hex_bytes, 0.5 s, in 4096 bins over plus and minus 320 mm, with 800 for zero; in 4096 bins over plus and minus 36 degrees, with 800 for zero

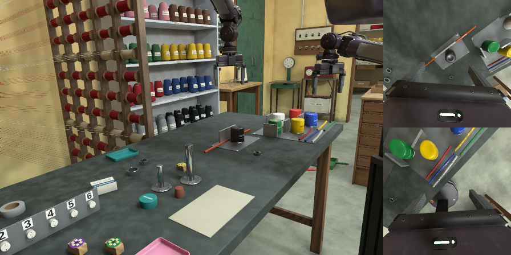R 585 177 1182, 0 100 0, 99 0 14, 110. L 164 126 1223, 0 100 0, 99 0 15, 110. Base. Camera 397, -1 26 97, 100 4 0

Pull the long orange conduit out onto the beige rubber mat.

7FF7FE7FF80080080000075D7509057FA871B1F000800800800
